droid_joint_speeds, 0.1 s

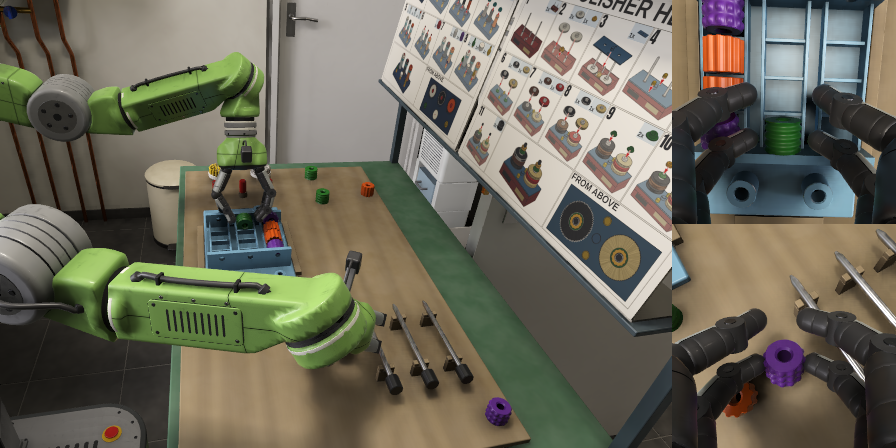R joints 23 1 67 29 80 -108 44, 613 -230 73, 36 62 -70, 86 -51 0, 19, tips 18 -18 145, 18 16 145, -18 22 146, -18 -22 146. L joints -3 -21 84 45 71 -133 59, 490 84 76, 1 -35 -93, -100 -1 0, 36, tips 18 26 147, 18 -26 146, -18 -27 147, -18 26 146. Torso joints 726. Base. Camera 424 -714 582, 25 80 -54, 97 -24 9

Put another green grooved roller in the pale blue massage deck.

[-0.70, -0.19, 0.22, 0.29, -0.70, 0.08, 0.75, 0.85, 0.000, 0.000, 0.000, 0.000, 0.000, 0.000, 0.000, 0.000, 0.000, 0.000, 0.000, 0.000, 0.52, -0.07, 0.14, 0.06, 0.39, 0.16, 0.00, 0.71, 0.000, 0.000, 0.000, 0.000, 0.000, 0.000, 0.000, 0.013, -0.005, 0.000, 0.000, 0.000, -0.022, 0.000, 0.000, 0.00]
